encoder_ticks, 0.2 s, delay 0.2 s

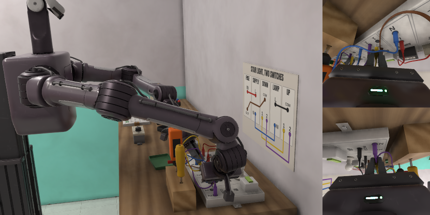R joints 88 41 -118 43 -57 68 13, 594 -300 73, -2 75 -66, -100 -3 0, 10. L joints 80 10 -94 78 -45 -21 103, 590 -134 77, 43 -43 -79, 70 71 0, 10. Torso joints 695. Base. Camera 337 -1224 546, 11 97 -23, 99 -12 -5
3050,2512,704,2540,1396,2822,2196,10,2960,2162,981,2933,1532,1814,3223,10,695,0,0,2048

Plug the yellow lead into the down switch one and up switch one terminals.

3048,2513,705,2544,1402,2819,2201,0,2958,2163,980,2933,1534,1813,3221,0,694,0,0,2048
